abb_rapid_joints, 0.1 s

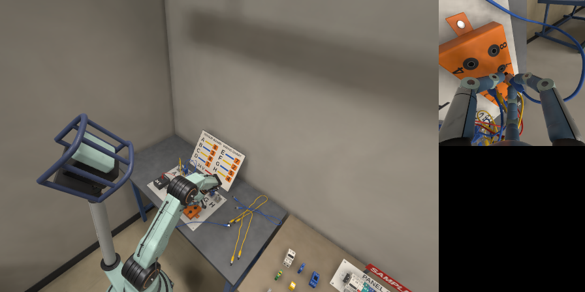R joints -10 32 94 29 77 -138, 383 194 80, -50 42 -75, -49 58 65, 18, tips 0 -23 147, 13 6 146, -12 8 147. Torso joints 262. Base. Camera -92 -408 1191, 60 48 -64, 67 -74 7
MoveAbsJ [-9.5,31.7,93.8,29.4,77.0,-137.6], vmax, fine, tool0;
g_MoveTo 18.3;
Set_thumb [0.0,-22.7,146.5];
Set_index [12.8,5.8,145.8];
Set_middle [-12.4,8.1,146.6];
Set_torso [262.1];
Set_base [0.0,0.0,0.0];

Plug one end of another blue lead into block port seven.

g_MoveTo 3.0;
Set_thumb [0.0,-22.0,146.3];
Set_index [4.1,5.2,142.5];
Set_middle [-4.7,5.4,143.3];
Set_base [0.0,0.2,0.0];
